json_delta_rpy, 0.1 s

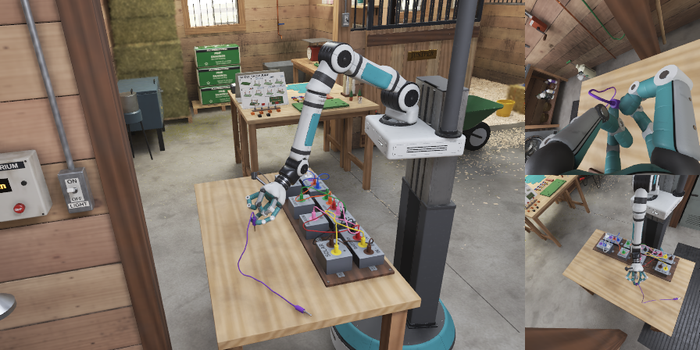R 658 319 166, 66 52 -54, -50 -24 -84, 28, tips 0 28 99, 26 -8 108, 16 11 148, -9 16 147, -26 -8 108. Base. Camera 620 1524 891, 0 -91 -42, -100 2 -5

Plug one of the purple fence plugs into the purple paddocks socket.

{"arm": {"position": {"x": -0.1, "y": 0.6, "z": -0.4}, "grip": 0.08}}
